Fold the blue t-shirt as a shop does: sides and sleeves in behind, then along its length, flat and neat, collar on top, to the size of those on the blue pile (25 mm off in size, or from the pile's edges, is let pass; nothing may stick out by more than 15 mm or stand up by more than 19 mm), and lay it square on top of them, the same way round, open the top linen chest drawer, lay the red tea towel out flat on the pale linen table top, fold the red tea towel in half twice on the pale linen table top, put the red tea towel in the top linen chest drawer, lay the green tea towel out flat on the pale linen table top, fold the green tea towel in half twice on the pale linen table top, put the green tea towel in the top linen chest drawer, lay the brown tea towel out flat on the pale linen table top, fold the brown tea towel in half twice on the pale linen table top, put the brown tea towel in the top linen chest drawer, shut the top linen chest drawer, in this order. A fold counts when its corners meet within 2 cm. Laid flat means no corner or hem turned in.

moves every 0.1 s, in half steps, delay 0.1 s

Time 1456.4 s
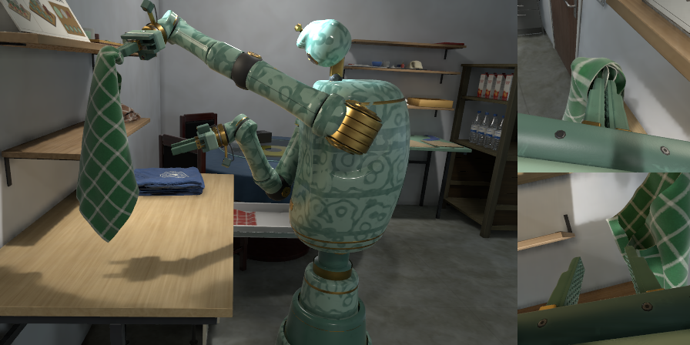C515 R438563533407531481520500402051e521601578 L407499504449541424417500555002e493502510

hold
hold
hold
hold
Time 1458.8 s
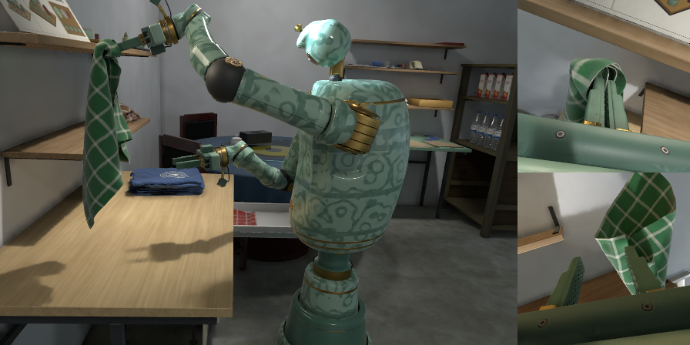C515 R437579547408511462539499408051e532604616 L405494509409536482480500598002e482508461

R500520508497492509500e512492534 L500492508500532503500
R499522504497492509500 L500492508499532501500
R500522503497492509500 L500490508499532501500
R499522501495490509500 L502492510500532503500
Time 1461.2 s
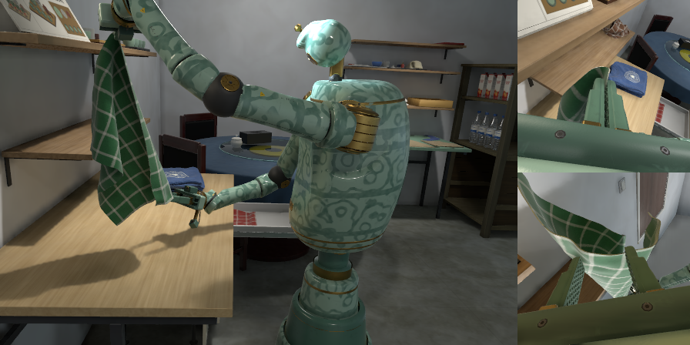C515 R429605548441469426578500438051e525602616 L406486519458534584590500544002e482514456

hold
hold
hold
hold
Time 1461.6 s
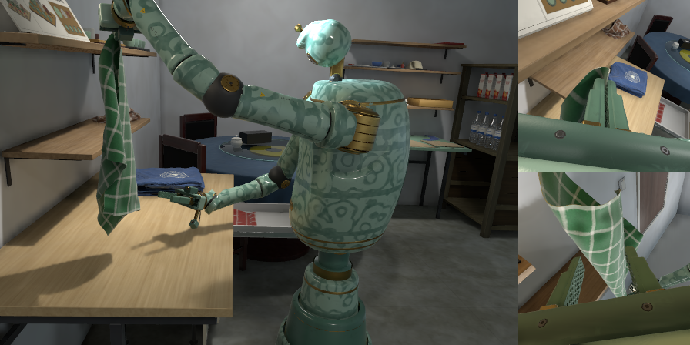C515 R429605548441469426578500438051e525602616 L406486519458534584589500545002e482515456

hold
hold
hold
hold
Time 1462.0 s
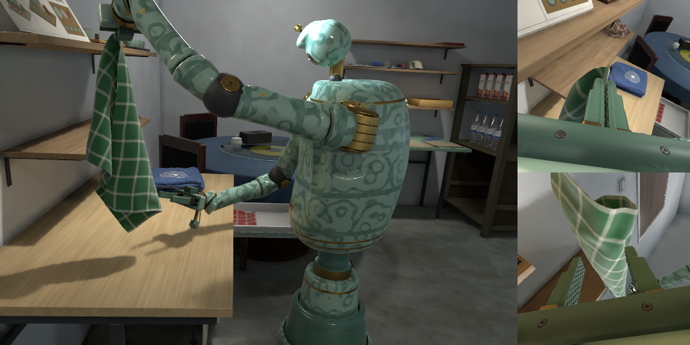C515 R429605548441469426578500437051e525602616 L406486519458534584589500545002e482515456

hold
hold
hold
hold
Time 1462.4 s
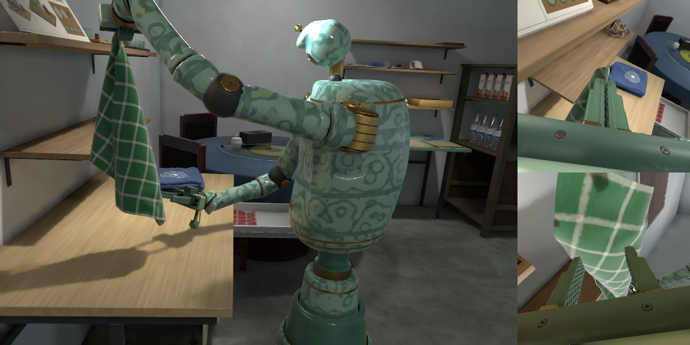C515 R429605548441469426578500437051e525602616 L406486519458534584589500545002e482515456

hold
hold
hold
hold
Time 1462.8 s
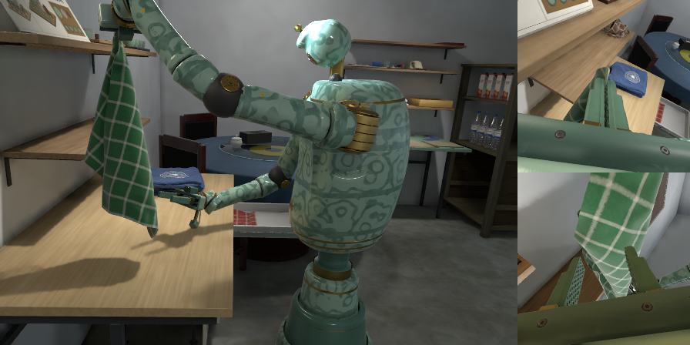C515 R429605548441469426578500437051e525602616 L406486519458534584589500545002e482515456

hold
hold
hold
hold
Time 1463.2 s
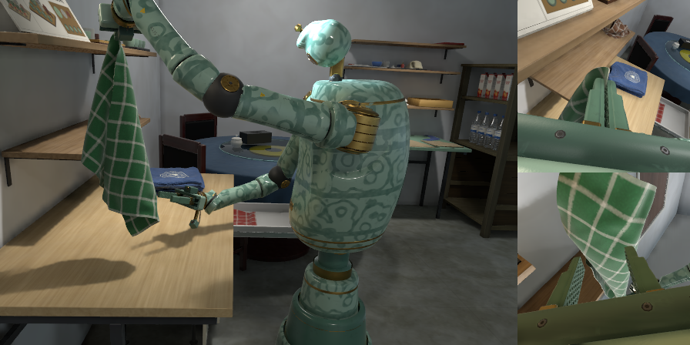C515 R429605548441469426578500437051e525602616 L406486519458534584589500545002e482515456

hold
hold
hold
hold
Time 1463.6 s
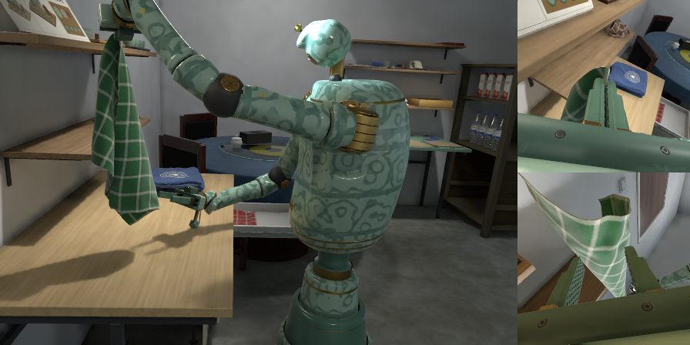C515 R429605548441469426578500437051e525602616 L406486519458534584589500545002e482515456

hold
hold
hold
hold
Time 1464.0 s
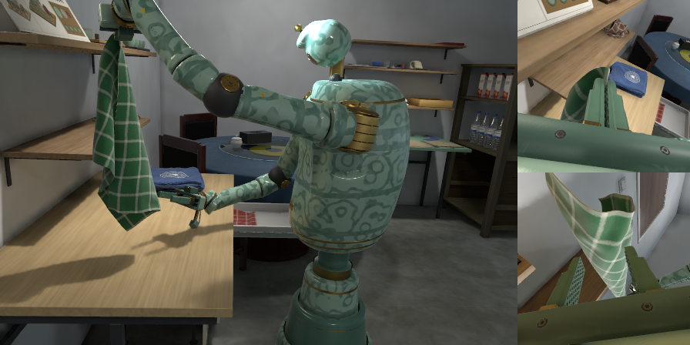C515 R429605548441469426578500437051e525602616 L406486519458534584589500545002e482515456

hold
hold
hold
hold
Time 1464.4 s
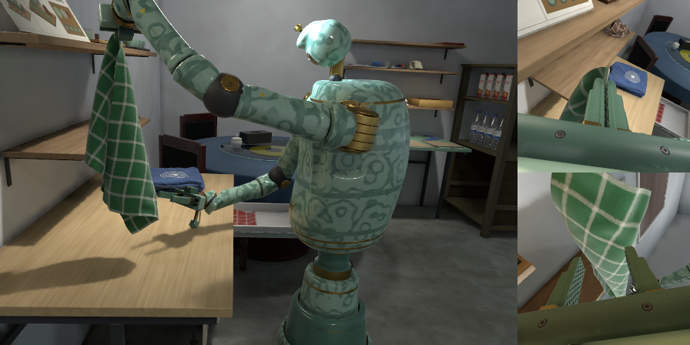C515 R429605548441469426578500437051e525602616 L406486519458534584589500545002e482515456

R499482510507498496500
R499466521511496491500
R501460525514494491500
R501460525514494491500
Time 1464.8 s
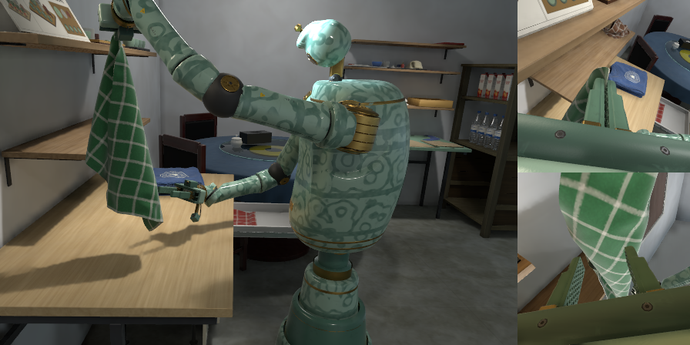C515 R428600551441477423579500439051e524598625 L406486519458534584589500545002e482515456

R498458523515494490500
R496458521514494488500
R498460523512494490500
R498460523514494491500
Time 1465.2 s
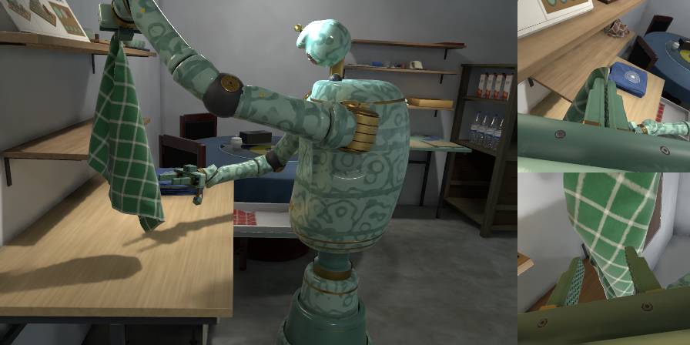C515 R427591556443489419582500442051e520588639 L406486519458534584589500545002e482515456

R496458521514494491500
R493456521514494491500
R492456520514492491500
R492456520513490493500
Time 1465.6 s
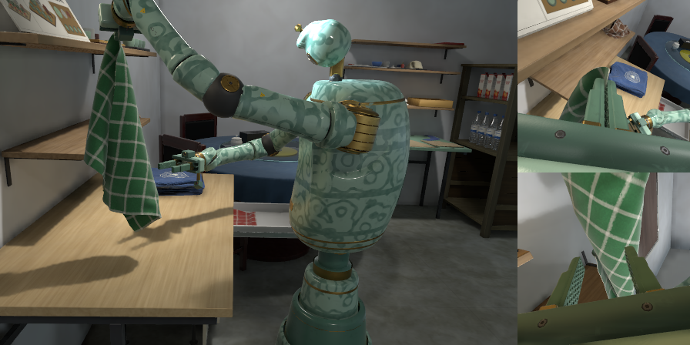C515 R426582561446501416584500446051e514573649 L406486519458534584589500545002e482515456

R491456519513488493500
R486456517514486494500
R482454519514486494500
R481454517511486494500
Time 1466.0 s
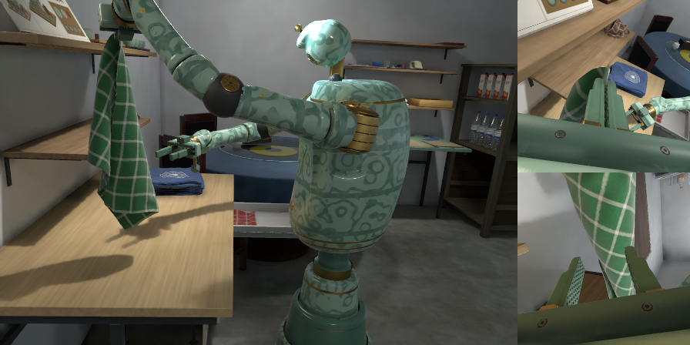C515 R423573565454511412589501454051e507557654 L406486519458534584589500545002e482515456

R478454518511488494500
R476454516514488494500
R475452515514488494500
R473454513511488494500
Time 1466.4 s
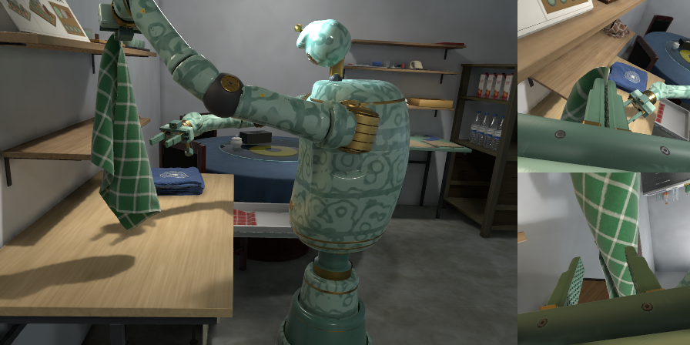C515 R417563569463521410592500462051e501546653 L406486519458534584589500545002e482515456

R485472507507492496500
hold
L503498500
hold
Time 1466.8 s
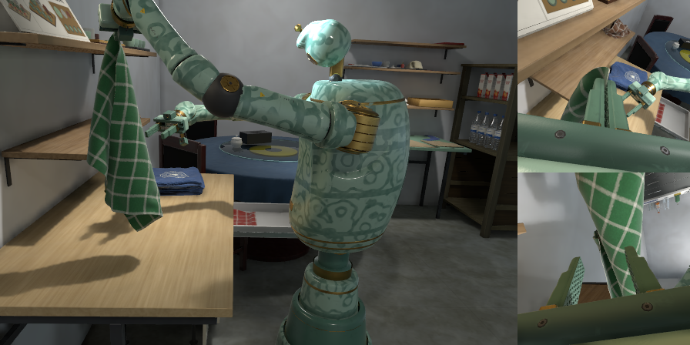C515 R415559570466524409594499465051e499542651 L406486519458534584589500545002e482515456

R500498500
hold
hold
hold
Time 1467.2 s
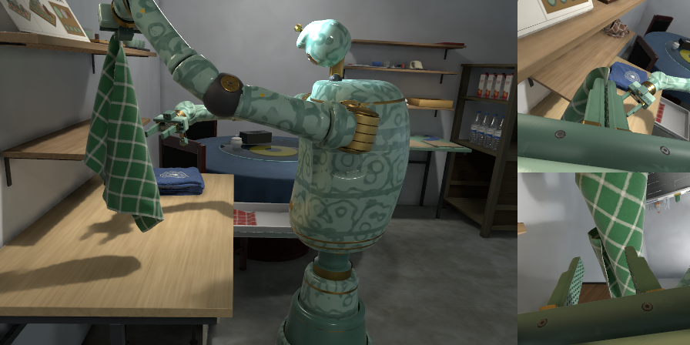C515 R415559570466524409594499465051e499542651 L406486519458534584589500545002e482515456

hold
hold
hold
hold
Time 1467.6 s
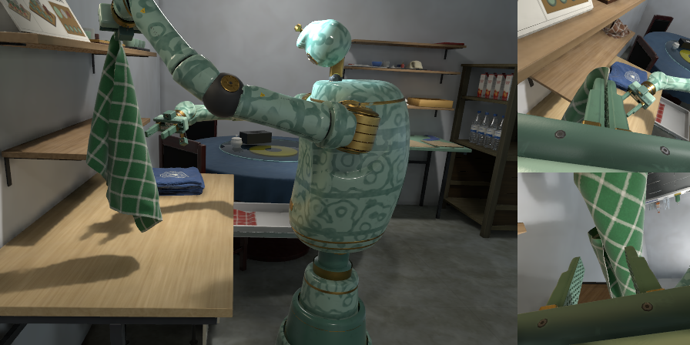C515 R415559570466524409594499465051e499542651 L406486519458534584589500545002e482515456

hold
hold
hold
hold
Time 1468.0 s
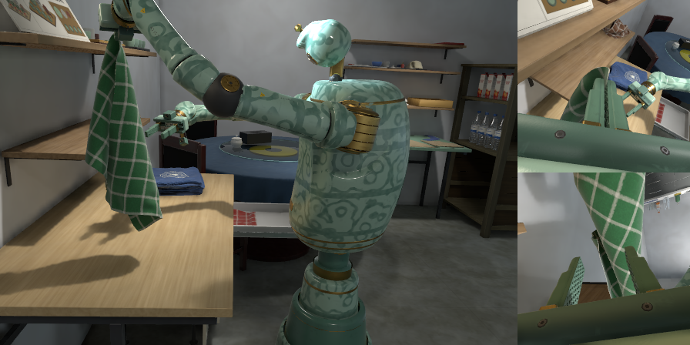C515 R415559570466524409594499465051e499542651 L406486519458534584589500545002e482515456

hold
hold
hold
hold
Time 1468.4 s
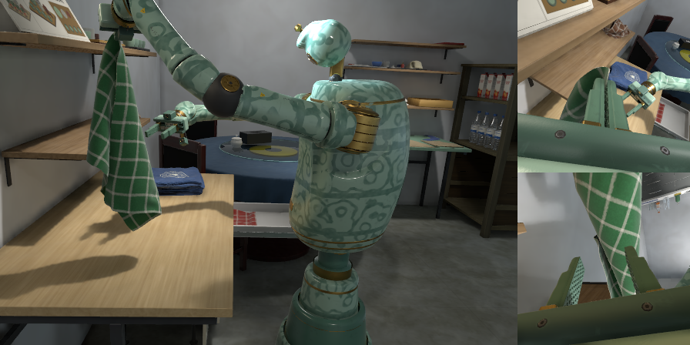C515 R415559570466524409594499465051e499542651 L406486519458534584589500545002e482515456

hold
hold
hold
hold
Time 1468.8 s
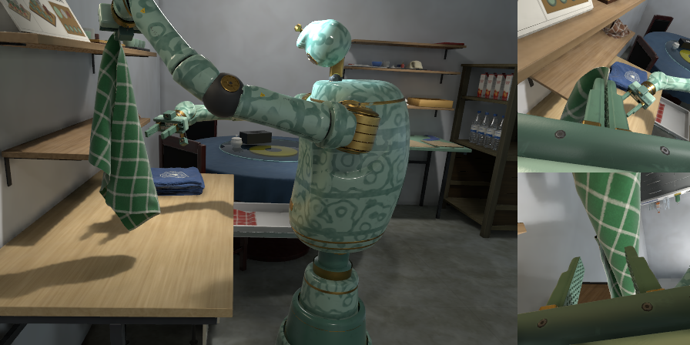C515 R415559570466524409594499465051e499542651 L406486519458534584589500545002e482515456

hold
hold
hold
hold
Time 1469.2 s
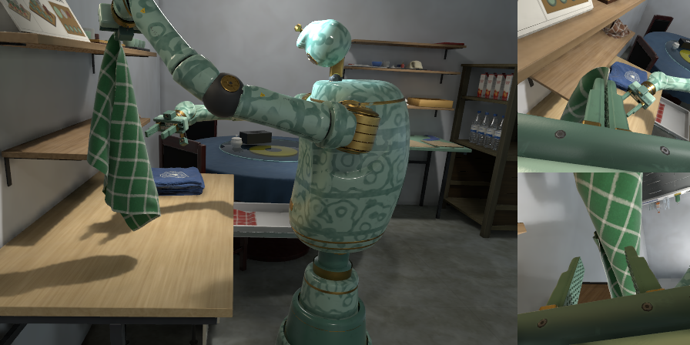C515 R415559570466524409594499465051e499542651 L406486519458534584589500545002e482515456

hold
hold
hold
hold
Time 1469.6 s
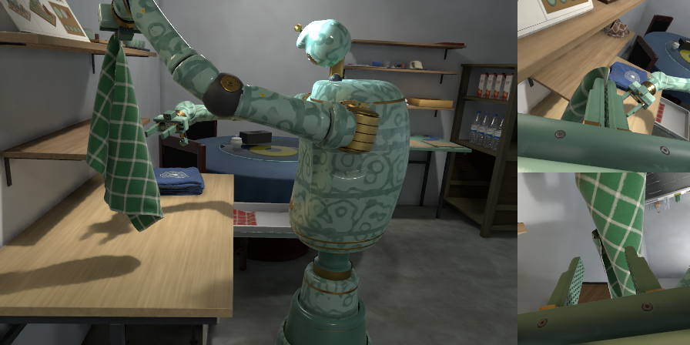C515 R415559570466524409594499465051e499542651 L406486519458534584589500545002e482515456

hold
hold
hold
hold
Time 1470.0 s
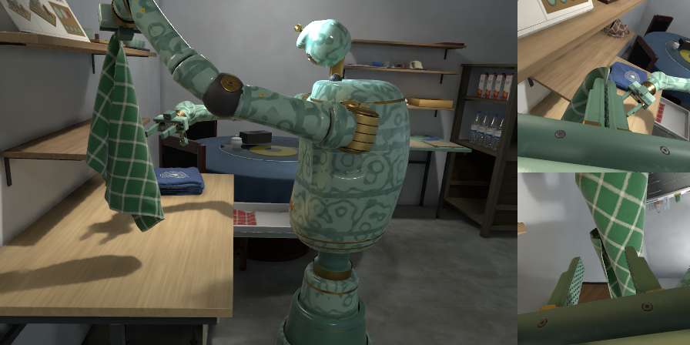C515 R415559570466524409594499465051e499542651 L406486519458534584589500545002e482515456

hold
hold
hold
hold
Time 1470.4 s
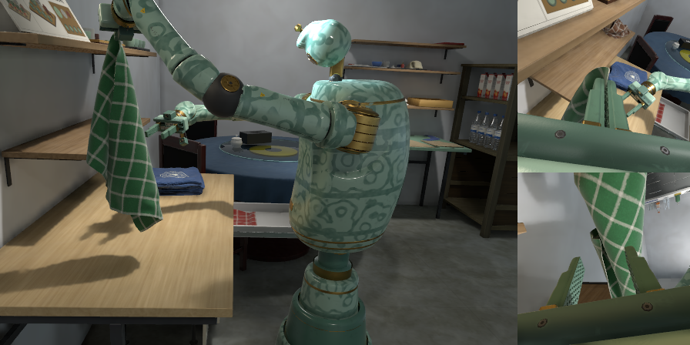C515 R415559570466524409594499465051e499542651 L406486519458534584589500545002e482515456

hold
hold
hold
hold
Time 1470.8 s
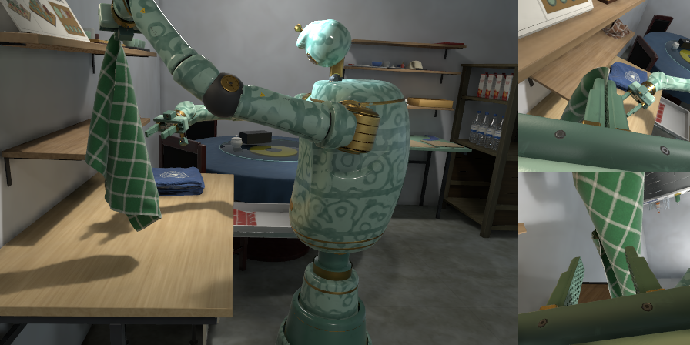C515 R415559570466524409594499465051e499542651 L406486519458534584589500545002e482515456

hold
hold
hold
hold
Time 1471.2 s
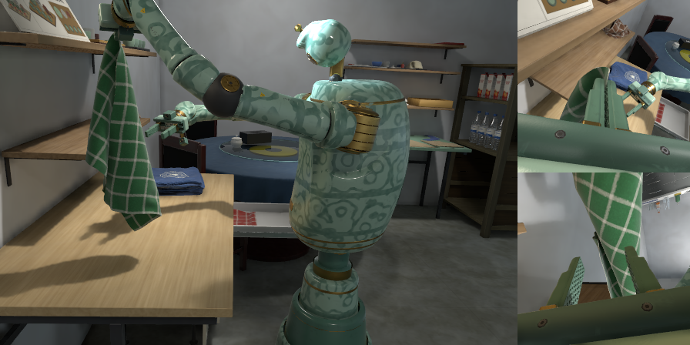C515 R415559570466524409594499465051e499542651 L406486519458534584589500545002e482515456

hold
hold
hold
hold
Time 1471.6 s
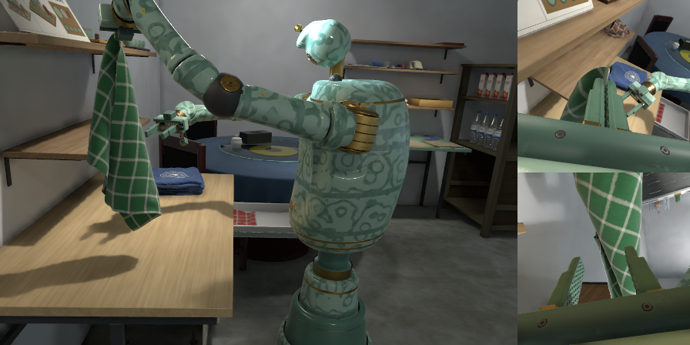C515 R415559570466524409594499465051e499542651 L406486519458534584589500545002e482515456

hold
hold
hold
hold
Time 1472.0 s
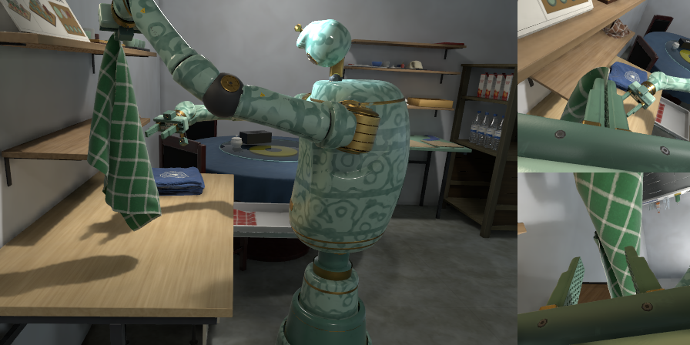C515 R415559570466524409594499465051e499542651 L406486519458534584589500545002e482515456

hold
hold
hold
hold
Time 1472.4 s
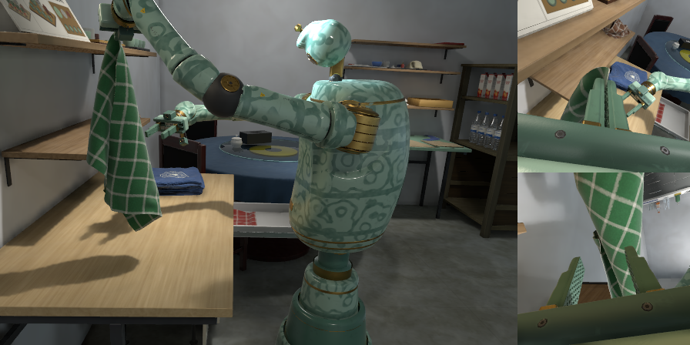C515 R415559570466524409594499465051e499542651 L406486519458534584589500545002e482515456

hold
hold
hold
hold
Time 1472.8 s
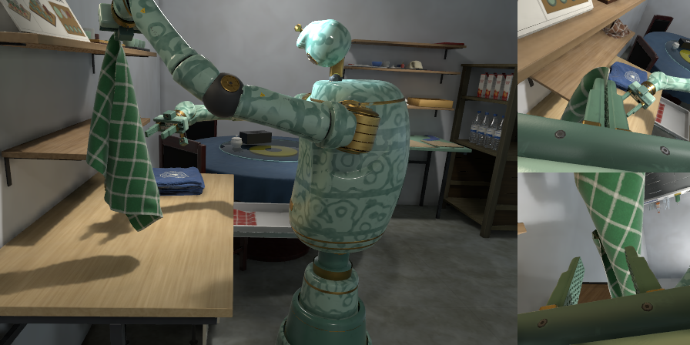C515 R415559570466524409594499465051e499542651 L406486519458534584589500545002e482515456

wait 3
R501494499499500504500
R501482496495502509500
R498470493489502514500
R496458493485502522500e504510501
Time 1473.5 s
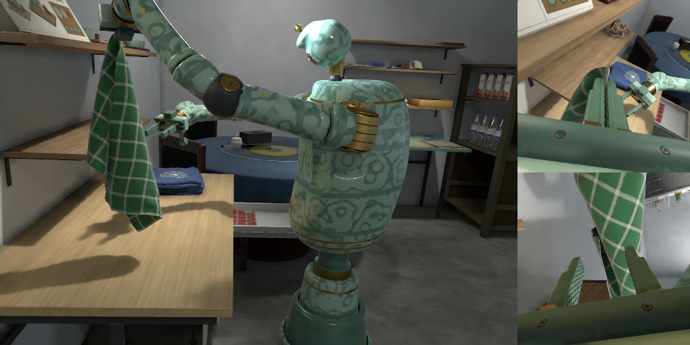C515 R415557569465520409593502464051e499544651 L406486519458534584589500545002e482514456

R494450494484504526500e506510503
R493438499481510532500e507514504
R492432506478514535500e510520504
R490426513477518536500e513524504
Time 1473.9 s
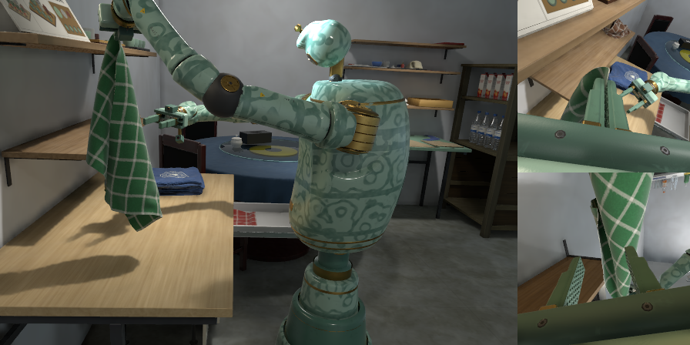C515 R413546568458501409590516459051e501546652 L406486519458534584589500545002e482514456

R486424523477524536500e513524504
R482428533481530534500e513524504
R480436544484534532500e516526504
R479448551488538524500e516526504
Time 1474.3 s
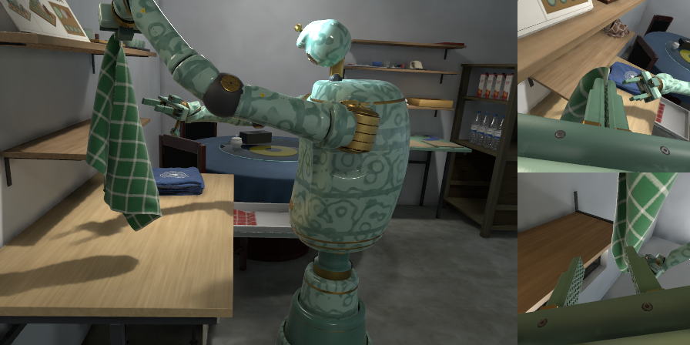C515 R410531574445477420574530441051e503551653 L406486519458534584589500545002e482514456

R477464553492540514500e516526504
R476484552497538506500e516524504
R476504549501534496500e514520502
R476526540505526486500
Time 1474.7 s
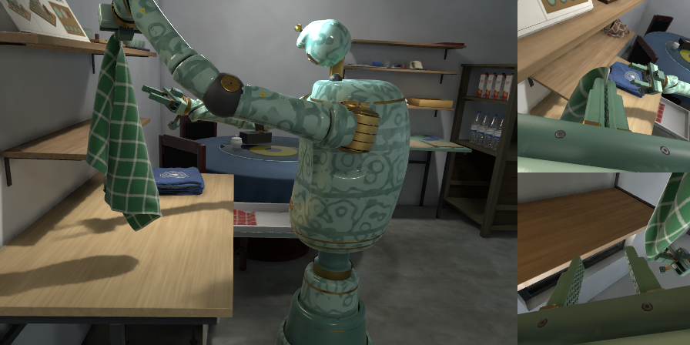C515 R404525585428469438553534422051e507555654 L406486519458534584589500545002e482514456

R479546527508518477500
R486560515511512471500e507514501
R496570499513504469500e506514500
R507576484515494464500e503508500
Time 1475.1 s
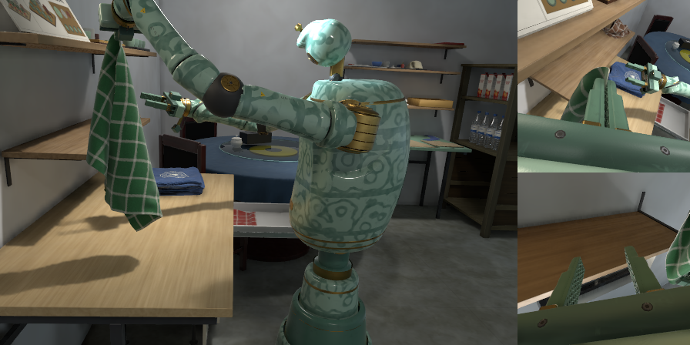C515 R401536590417487445549531418051e508557655 L406486519458534584589500545002e482515456

R518574475515486464500e503502500
R530570468513480469500e503502500
R540562464512474473500e504502501
R548554461509470476500
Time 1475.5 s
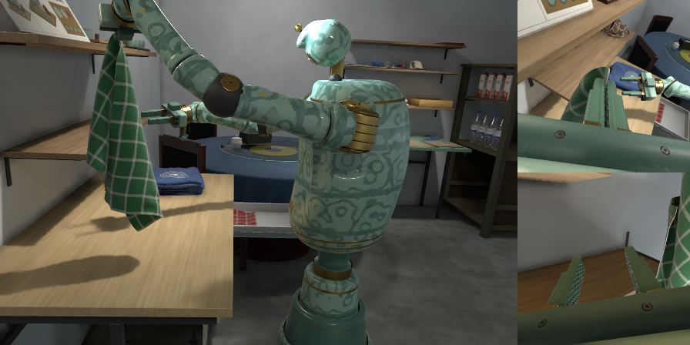C515 R406552584424513436565525428051e509558655 L406486519458534584589500545002e482514456

R553542459507468479500
R553534459504468482500e499500499
R550524462500468486500e496498499
R544520465495470487500e494498497
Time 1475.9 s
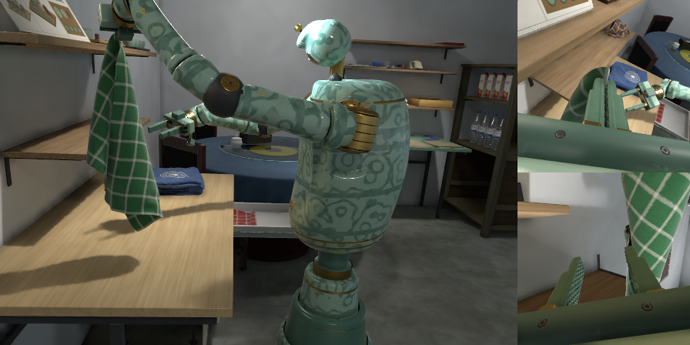C515 R416561576443525422582517446051e509558655 L406486519458534584589500545002e482514456

R537518469494474486500e493500496
R528516474493480487500e490498493
R518516478493486487500e490498493
R509512484494490489500e490498493
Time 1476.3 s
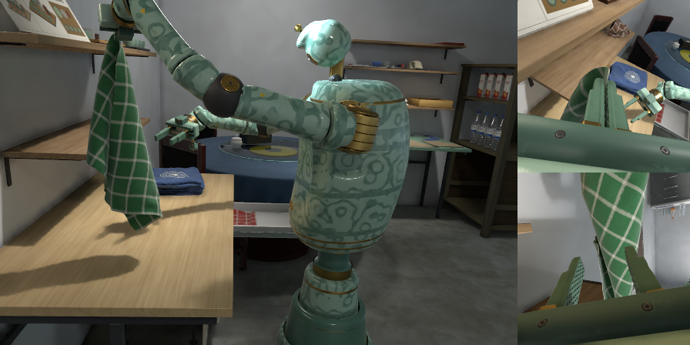C515 R424565569460525412591507460051e508558654 L406486519458534584589500545002e482514456

R507510490494492492500e491498495
R504506493496494493500
hold
R501500499
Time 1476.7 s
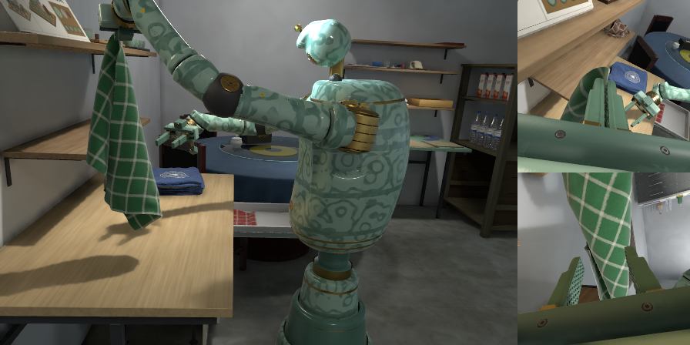C515 R425566567466524409594500465051e506558653 L406486519458534584589500545002e482514456

hold
hold
hold
L506504500500506500500
L510508501500512500500
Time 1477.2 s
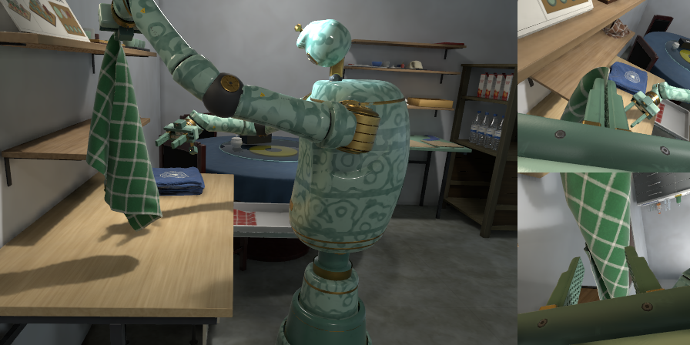C515 R425567567466524409594500465051e506558653 L407487519459534585590500544002e482515456

L513510501500514500500
L513510501500514500500
L513510501500512500500
L513510501500512500500
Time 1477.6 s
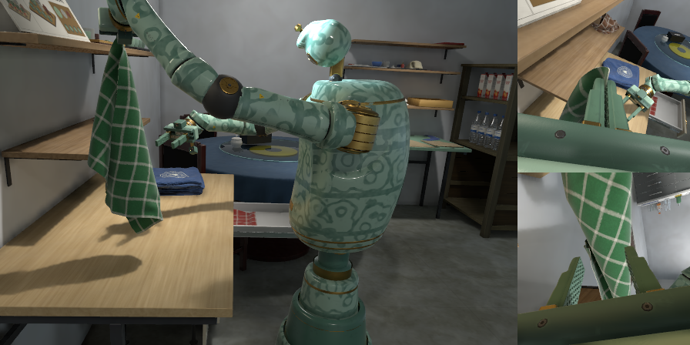C515 R425567567466524409594500465051e506558653 L409489519467534588594500535002e481516456

L511510500500514500500
L513510501500514500500
L513510501500514500500
L511512500500514500500
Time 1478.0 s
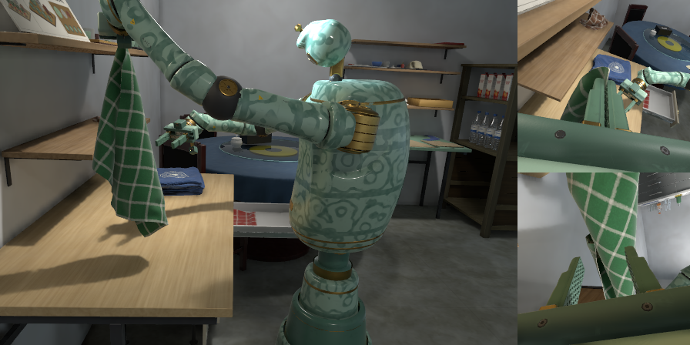C515 R425567567466524409594500465051e506558653 L411491519476534591597500526002e481516458

L511512500500514500500
L513510501500512500500
L513510501500512500500
L513510498500512500500
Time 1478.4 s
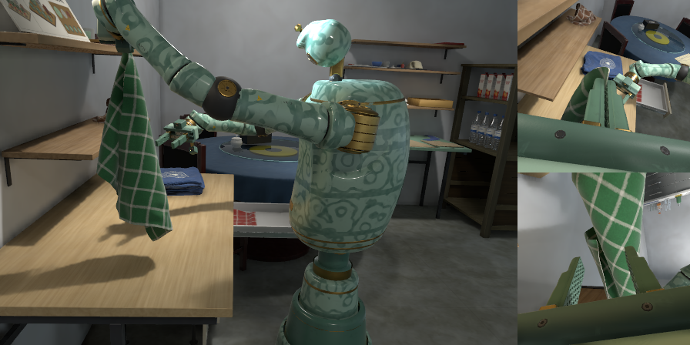C515 R425567567466524409594500465051e506558653 L413494519484534593599500517002e480517459

L514510500500514500500
L513512501500514500500
L511510500500512500500
L511510500500512500500
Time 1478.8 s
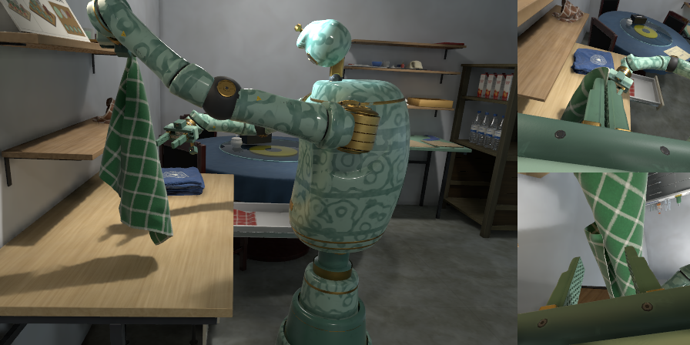C515 R425567567466524409594500465051e506558653 L416497519493534594600500507002e480516461

L514510500500514500500
L511510500500512500500
L508506500500508500500
hold
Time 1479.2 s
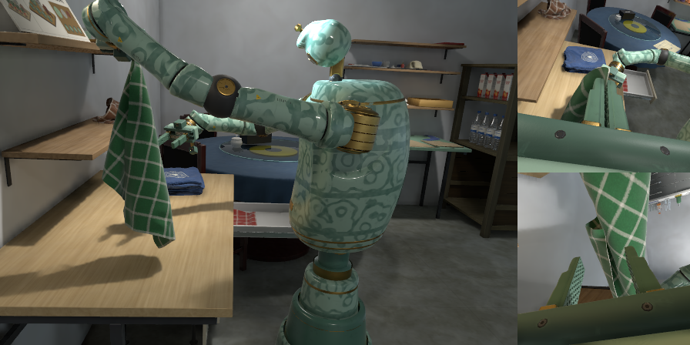C515 R425567567466524409594500465051e506558653 L418499519501534594600500499002e480516463

hold
hold
hold
hold
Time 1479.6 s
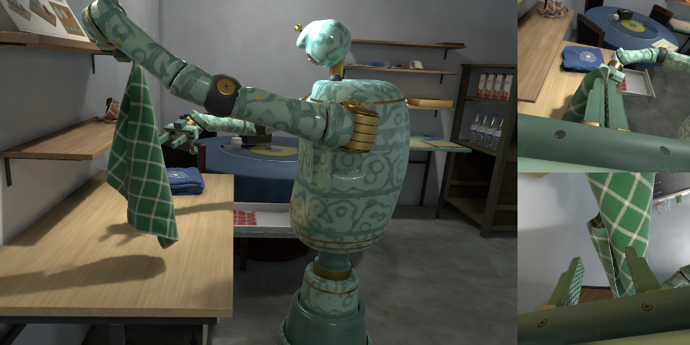C515 R425567567466524409594500465051e506558653 L418499519501534594600500499002e480515463

hold
hold
hold
hold
